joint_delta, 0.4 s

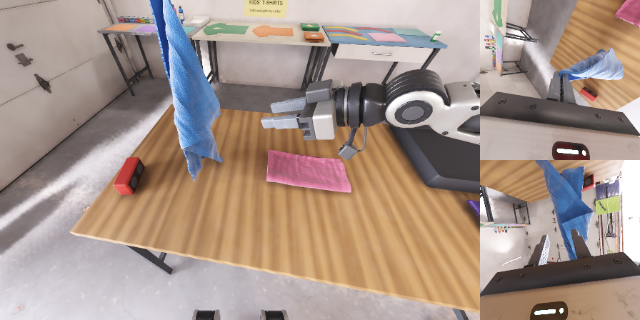R joints 85 64 -87 128 84 -25 -1, 435 -68 306, 44 80 -41, -89 44 -8, 43. L joints 129 36 -89 100 87 -90 -19, 491 128 503, 67 0 -74, -73 -12 -67, 3. Torso joints 448. Base. Head 0 48. Camera 119 0 519, 67 0 -74, 0 -100 0

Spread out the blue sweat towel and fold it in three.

R481512513535458539570500 L533484525478516468444498 B500500500
